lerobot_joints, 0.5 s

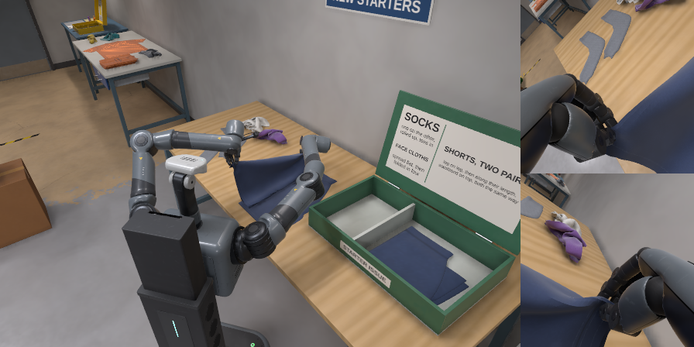R joints 94 51 -91 50 124 -27 -18, 852 -237 116, 38 18 -91, 83 38 42, 0, tips 15 44 121, 25 59 125, 6 60 125, -13 53 121. L joints 126 51 -90 107 100 -98 116, 530 28 214, -6 -5 -100, -76 -64 8, 0, tips 17 -46 120, 25 -59 124, 6 -58 124, -13 -52 121. Torso joints 449. Base. Camera -734 -531 1076, 78 28 -56, 29 -95 -6
{"right_j1.pos": 94.0, "right_j2.pos": 50.6, "right_j3.pos": -91.4, "right_j4.pos": 50.0, "right_j5.pos": 124.1, "right_j6.pos": -27.1, "right_j7.pos": -17.7, "right_grip.pos": 0, "right_thumb_x.pos": 14.8, "right_thumb_y.pos": 43.7, "right_thumb_z.pos": 121.1, "right_index_x.pos": 24.6, "right_index_y.pos": 59.1, "right_index_z.pos": 124.9, "right_middle_x.pos": 5.6, "right_middle_y.pos": 59.5, "right_middle_z.pos": 124.9, "right_ring_x.pos": -13.1, "right_ring_y.pos": 52.6, "right_ring_z.pos": 121.5, "left_j1.pos": 126.1, "left_j2.pos": 51.0, "left_j3.pos": -90.0, "left_j4.pos": 106.6, "left_j5.pos": 100.1, "left_j6.pos": -97.9, "left_j7.pos": 115.8, "left_grip.pos": 0, "left_thumb_x.pos": 16.6, "left_thumb_y.pos": -46.0, "left_thumb_z.pos": 120.2, "left_index_x.pos": 24.6, "left_index_y.pos": -59.0, "left_index_z.pos": 124.3, "left_middle_x.pos": 5.6, "left_middle_y.pos": -57.8, "left_middle_z.pos": 124.2, "left_ring_x.pos": -13.1, "left_ring_y.pos": -52.5, "left_ring_z.pos": 121.2, "t1.pos": 448.7, "forward.pos": 0.0, "left.pos": 0.0, "turn_left.pos": 0.0}

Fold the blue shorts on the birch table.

{"right_j1.pos": 93.5, "right_j2.pos": 47.8, "right_j3.pos": -90.0, "right_j4.pos": 46.2, "right_j5.pos": 123.7, "right_j6.pos": -28.0, "right_j7.pos": -18.6, "right_grip.pos": 0, "right_thumb_x.pos": 22.1, "right_thumb_y.pos": 76.0, "right_thumb_z.pos": 102.1, "right_index_x.pos": 22.7, "right_index_y.pos": 34.8, "right_index_z.pos": 113.6, "right_middle_x.pos": 5.6, "right_middle_y.pos": 45.9, "right_middle_z.pos": 118.3, "right_ring_x.pos": -13.1, "right_ring_y.pos": 52.2, "right_ring_z.pos": 121.3, "left_j1.pos": 125.2, "left_j2.pos": 52.2, "left_j3.pos": -90.6, "left_j4.pos": 106.5, "left_j5.pos": 98.7, "left_j6.pos": -97.3, "left_j7.pos": 114.2, "left_grip.pos": 0, "left_thumb_x.pos": 22.6, "left_thumb_y.pos": -75.7, "left_thumb_z.pos": 102.3, "left_index_x.pos": 22.6, "left_index_y.pos": -35.9, "left_index_z.pos": 113.3, "left_middle_x.pos": 5.6, "left_middle_y.pos": -46.3, "left_middle_z.pos": 118.8, "left_ring_x.pos": -13.1, "left_ring_y.pos": -52.4, "left_ring_z.pos": 121.2, "t1.pos": 448.7, "forward.pos": 0.0, "left.pos": 0.0, "turn_left.pos": 0.0}
